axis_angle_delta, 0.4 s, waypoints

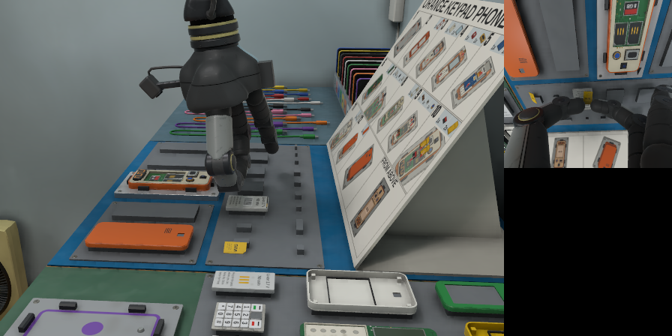R 802 -151 36, 14 -1 -99, 10 100 1, 8, tips 0 -17 158, 30 117 163, 0 14 160, -30 118 162. Camera 866 -776 293, -7 93 -35, 100 7 0

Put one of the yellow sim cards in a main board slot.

position: -6.9 5.1 -0.1; rotation: -0.08 -0.87 0.49 10.1; gripper: 0.6; thumb: 0.0 0.0 0.0; index: 0.0 0.4 -0.3; middle: 0.0 -0.2 -0.1; ring: 0.0 0.0 0.0
